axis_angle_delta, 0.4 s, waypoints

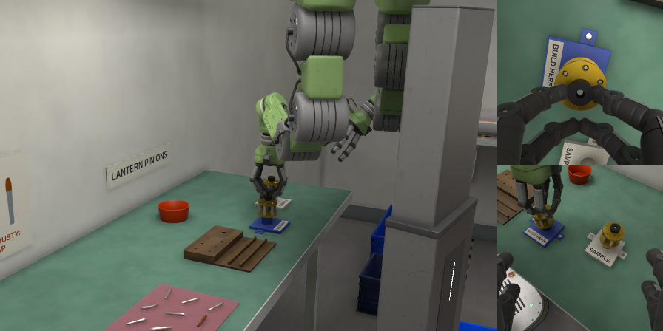R 321 -318 1017, 51 53 -68, 76 -64 8, 126, tips 18 -74 147, 18 74 147, -18 74 147, -18 -74 147. L 400 -107 899, 0 0 -100, 90 43 1, 19, tips 18 17 147, 18 -18 147, -18 -7 143, -18 5 143. Base. Camera -466 1146 1407, 58 -77 -27, -79 -61 2

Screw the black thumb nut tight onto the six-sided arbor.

right position: 0.0 0.0 0.0; rotation: -1.00 0.05 0.07 0.1
left position: -1.6 0.1 0.0; rotation: 0.00 0.01 -1.00 55.0; gripper: 0.5; thumb: 0.0 -1.3 -0.5; index: 0.0 1.9 -0.7; middle: 0.0 0.6 -0.2; ring: 0.0 -0.5 -0.2
base: 0.0 0.0 0.0
